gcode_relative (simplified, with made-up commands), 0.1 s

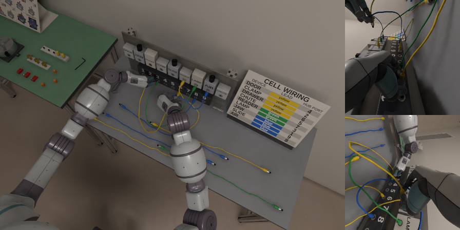R 884 -2 229, 79 -5 -62, 7 100 1, 0, tips 24 44 133, 27 73 136, 8 56 78. L 1015 226 78, 79 -14 -60, 1 98 -21, 1, tips 24 -43 133, 28 -73 135, 9 -56 79. Base. Camera 365 -266 1279, 37 20 -91, 46 -89 0

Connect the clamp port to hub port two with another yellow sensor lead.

T1 G91 G1 X0.0 Y0.0 Z0.0 A0.0 B0.0 C0.0 S0.0
T2 G91 G1 X-3.1 Y-0.6 Z0.0 A0.0 B0.0 C0.0 S0.0
